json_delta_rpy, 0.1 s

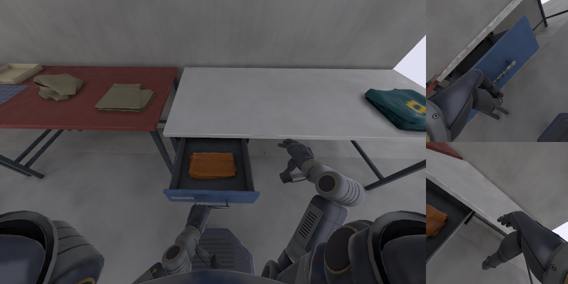R 404 -282 879, 34 0 -94, 94 -1 34, 96, tips 15 -12 123, 21 106 124, 4 106 126, -13 107 122, -27 101 104. L 238 28 685, 26 -9 -96, -90 33 -28, 0, tips 14 -38 124, 21 -48 125, 5 -46 123, -11 -44 119, -28 -53 109. Base. Head 0 52. Camera 104 0 1364, 62 0 -78, 0 -100 0

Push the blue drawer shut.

{"left": {"position": {"x": 6.4, "y": -0.6, "z": 0.1}, "rotation": {"roll": -0.4, "pitch": -0.5, "yaw": 0.2}}}
